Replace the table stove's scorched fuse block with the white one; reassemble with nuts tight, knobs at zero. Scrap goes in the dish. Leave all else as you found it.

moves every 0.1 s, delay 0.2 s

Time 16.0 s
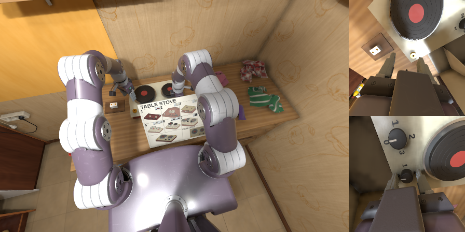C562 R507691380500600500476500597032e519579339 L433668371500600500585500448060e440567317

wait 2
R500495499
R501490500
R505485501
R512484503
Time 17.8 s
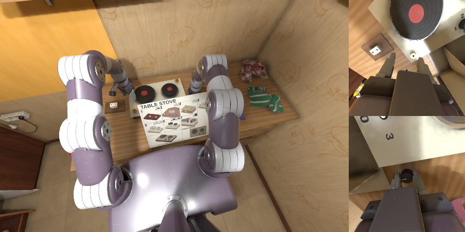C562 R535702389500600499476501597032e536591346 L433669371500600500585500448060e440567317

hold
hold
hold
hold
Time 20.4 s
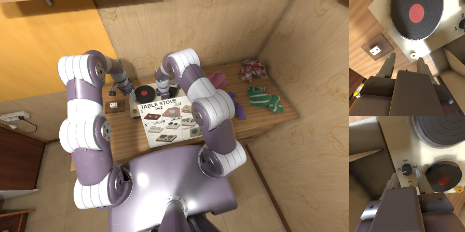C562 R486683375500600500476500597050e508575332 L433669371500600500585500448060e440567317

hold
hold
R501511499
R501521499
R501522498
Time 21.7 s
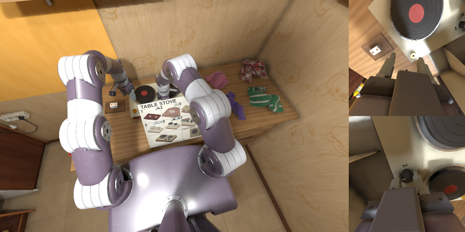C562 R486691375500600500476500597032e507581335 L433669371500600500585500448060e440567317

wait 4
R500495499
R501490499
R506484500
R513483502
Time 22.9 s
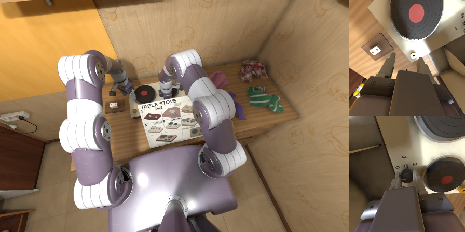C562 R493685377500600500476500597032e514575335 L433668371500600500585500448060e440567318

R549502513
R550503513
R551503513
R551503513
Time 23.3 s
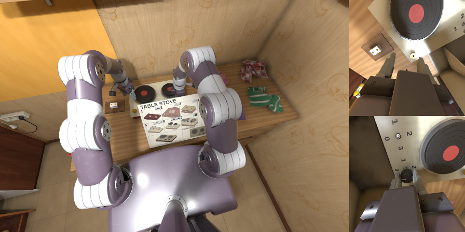C562 R513686383499600500476500597032e526576339 L433669371500600500585500448060e440567317

R550503513
R548504513
R543509511
R535515509
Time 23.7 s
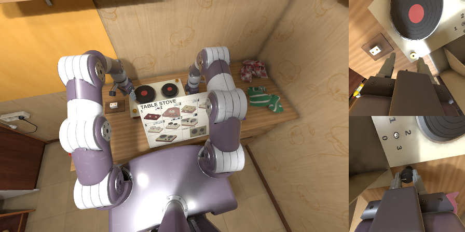C562 R534688388500600500476500597032e538579342 L433668371500600500585500448060e440567317

R523524506
R511530503
R503530500501500500500
R500524499
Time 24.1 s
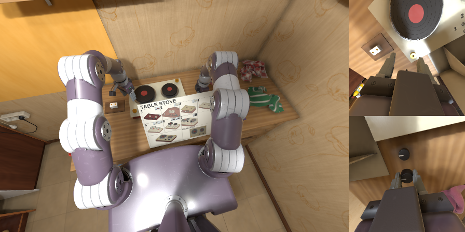C562 R547696392500600499476501597032e544588346 L433668371500600501585500448060e439567317

R499515499
R499507499501500500518
R499502499
R500500499500500500500
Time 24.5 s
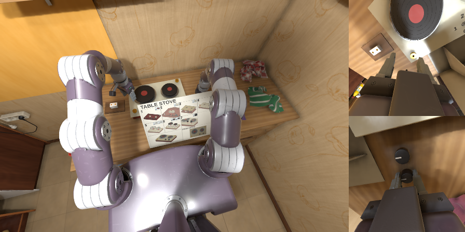C562 R548705392500600500476500597032e545594347 L433668371500600500585500448060e440567317

hold
R500499499
hold
hold
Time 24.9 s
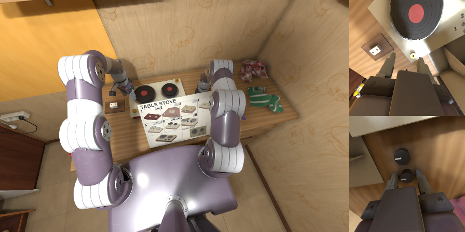C562 R548705392500600500476500597050e545595347 L433668371500600500585500448060e440567317

hold
R499494499 L506500503501503500500
R499488499 L513501508502507500500
R500479499 L525503516503513500500
R500472499 L534504523505518500500
R498467501 L541505527506521500500
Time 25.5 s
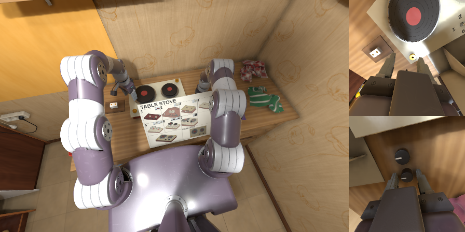C562 R547702392500600500476500597050e545591346 L437669374500600502582501442060e443569319

R493466502 L544505529507523500500
R484468506500500501500 L544506530507523501500
R475469510 L544506530507523501500
R466473514501500501500 L543506530507523501500
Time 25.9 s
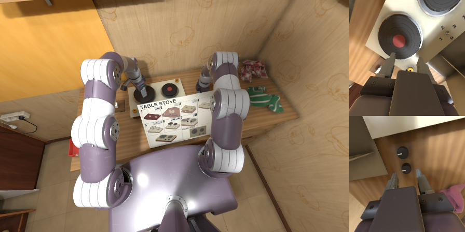C562 R546689393500600500476499597050e542581344 L454672386502600509560507420060e452577323

R460476516501500502510 L541506527507522502500
R457481517501500502500 L533507521506517502500
R456486518501500502500 L523507515504512501500
R456494518501500502500 L511505508503506500500
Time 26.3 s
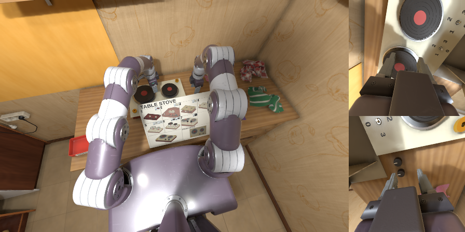C562 R531679399498600502476498597060e534579343 L472675398503599517532515406060e461589327

R458499517501500502500 L503503502
R467503512501500502500 L500501499
R477504508
R488504504
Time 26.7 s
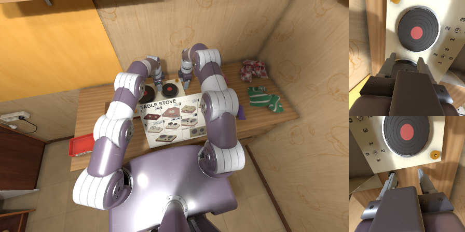C562 R514677407496600503477496597060e526586346 L476677401504598519525518405060e462592327

R496503501501500501500
hold
hold
L499499499
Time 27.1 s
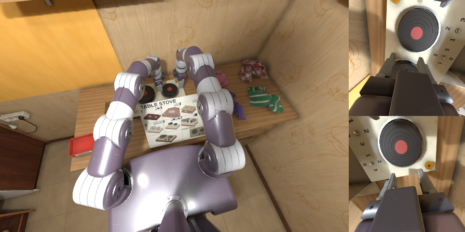C562 R509678409494600503477495597060e525588347 L476677401504598520525518405060e462592327

hold
hold
hold
hold
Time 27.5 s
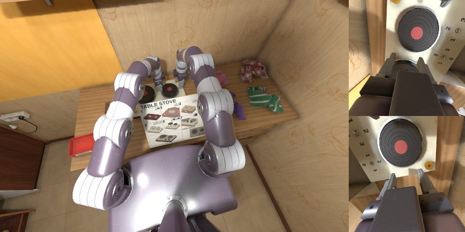C562 R509678409494600504477495597060e525588347 L476677401504598520525518405060e462592327

hold
R499499498 L499498498
hold
L499499498
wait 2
R500506498 L501506495
R500513497 L502514492
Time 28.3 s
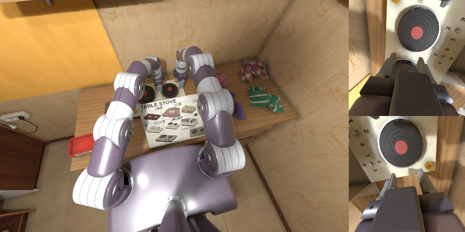C562 R509678409494600504477495597060e525588347 L476677401504598520525518405060e462592327

R499521497 L502523493500501500500
R497523497 L501526496
R495518497 L503523498
R494510497 L505514499
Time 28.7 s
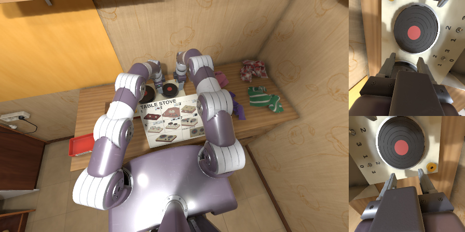C562 R509685408494600503476495597060e524593348 L476684399504598519524518405060e463596328

R494504497 L506505500
R495500497 L505500500
hold
hold
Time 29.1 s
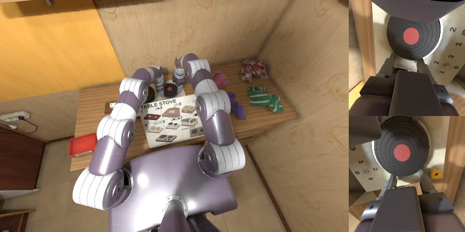C562 R507689408494600504477495597060e523595348 L478690399504598519524518405060e464600328

R496499498 L503499499
R495499497 L504499499
R494498497 L505498500
R493496497 L506496500
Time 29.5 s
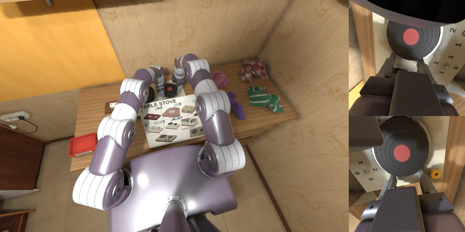C562 R507689408495600504477495597060e523595348 L478690399503598519524518405060e464600328

R493489497 L506489500
R493480497 L506480500
R492469497 L506469500
R491466496 L505465499
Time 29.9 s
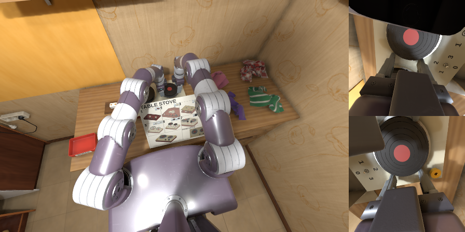C562 R507686407496600504477495597061e522593346 L478687399502598519524518405061e464598327

R487468494 L501467497
R481473491 L495473494
R473482485 L486483489
R466490481 L480490485
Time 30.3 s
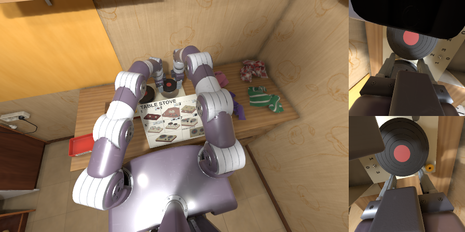C562 R505675406496600504477495597061e521584344 L476675398502598519524518405061e463588326

R462495478 L475494482
R460496477 L474495481
R460497477 L473497481
R460497477 L473498481
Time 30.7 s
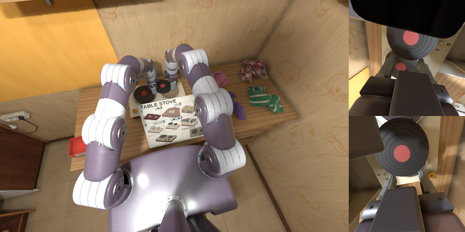C562 R493673399497600504477495597061e515580340 L464674390502598519524518405061e456577322

R460497477 L473498481
R460497478 L473497482
R460497478 L473497482
R461497478 L473498482
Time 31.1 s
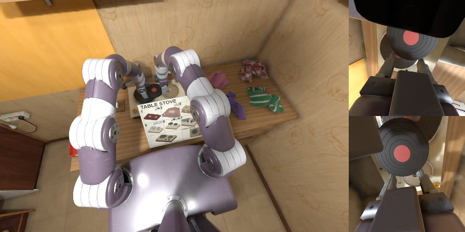C562 R480673391497600504477495597061e508579336 L451674382502598519524518405061e449571319

R460496477 L473498481
R461496477 L473498481
R460496477 L473498481
R461497478 L473499482
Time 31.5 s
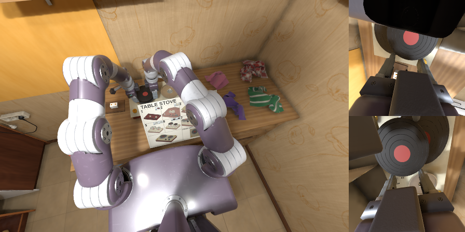C562 R466674383497600504477496597061e500579332 L438674374503598519524518405061e441566315

R460497478 L472499482
R460496478500498503500 L472498481
R461496477 L472498481
R461496477 L473498481
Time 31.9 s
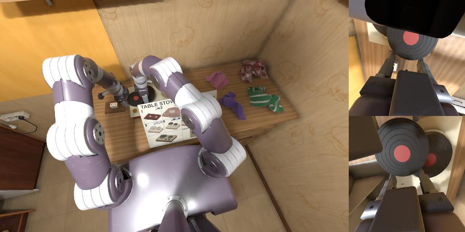C562 R453674375497600504477496597061e493580327 L424674366503598519524518405061e433564312

R461496477 L473499481
R461497477 L473499481
R461496478 L472499481500499499500
R462496478 L473499481
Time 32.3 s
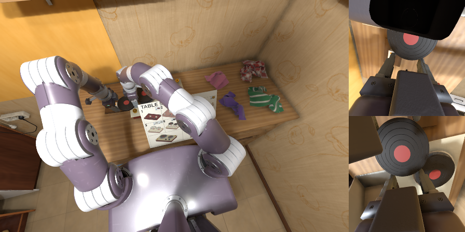C562 R439674366497600504477496597061e486584323 L411674358503598520524518405061e425562307

R464497478e482509490 L475500482e489501494
R469498481 L478501483
R479498487 L487501489
R490498493 L497500495
